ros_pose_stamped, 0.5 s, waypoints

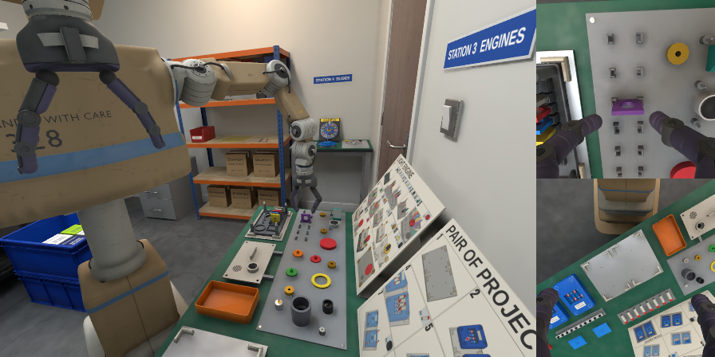R 284 10 1228, 0 0 -100, 0 100 0, 126, tips 0 -74 146, 0 74 147. L 112 613 845, 0 0 -100, 84 54 0, 46, tips 0 31 146, 0 -31 146. Base. Camera 674 -28 1287, -72 60 -34, 66 75 -7
right_pose: {position: {x: 0.2842, y: 0.0101, z: 1.2283}, orientation: {x: 0.000, y: -1.000, z: 0.001, w: 0.001}}
right_gripper: {position: 0.1261}
right_thumb: {thumb_x: 0.0000, thumb_y: -0.0744, thumb_z: 0.1461}
right_index: {index_x: 0.0000, index_y: 0.0736, index_z: 0.1467}
left_pose: {position: {x: 0.1117, y: 0.6132, z: 0.8452}, orientation: {x: 0.479, y: 0.878, z: -0.002, w: 0.002}}
left_gripper: {position: 0.0456}
left_thumb: {thumb_x: 0.0000, thumb_y: 0.0314, thumb_z: 0.1459}
left_index: {index_x: 0.0000, index_y: -0.0308, index_z: 0.1464}
base: {forward: 0.0000, left: 0.0000, turn_left: 0.000}

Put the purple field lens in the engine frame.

right_pose: {position: {x: 0.2839, y: 0.0098, z: 1.2284}, orientation: {x: 0.000, y: -1.000, z: 0.001, w: 0.000}}
left_pose: {position: {x: 0.1127, y: 0.6146, z: 0.8166}, orientation: {x: 0.479, y: 0.878, z: 0.001, w: 0.001}}
left_gripper: {position: 0.0461}
left_index: {index_x: 0.0000, index_y: -0.0310, index_z: 0.1463}
